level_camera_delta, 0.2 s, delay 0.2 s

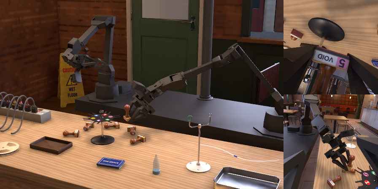R -195 397 1876, 85 5 -52, -48 -33 -81, 66. L -60 596 1684, -73 63 -27, 44 13 -89, 39. Camera 689, 0 28 96, 100 1 0

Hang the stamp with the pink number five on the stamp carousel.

R500500500 L493509502494507499490
